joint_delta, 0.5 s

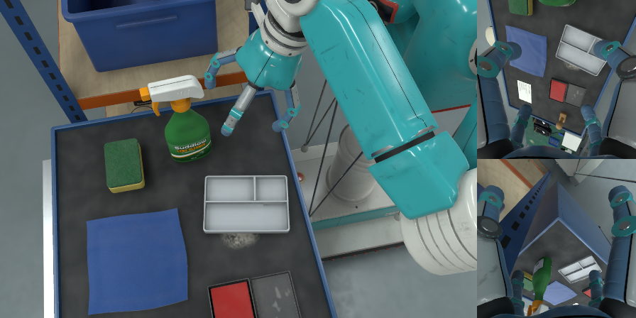R joints 158 29 -119 107 -19 58 153, 290 2 239, 0 0 -100, 0 100 0, 126, tips 0 -73 123, 72 0 123, 0 72 123, -72 0 123. L joints 90 69 -50 118 -86 103 -59, 429 243 268, 36 3 -93, -57 -78 -25, 98, tips 0 57 123, 54 0 123, 0 -54 123, -54 0 123. Torso joints 509. Camera 501 602 818, -7 -45 -89, -98 19 -1

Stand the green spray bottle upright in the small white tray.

L576344392355438465508480t500494500i489500500m500511500r511500500
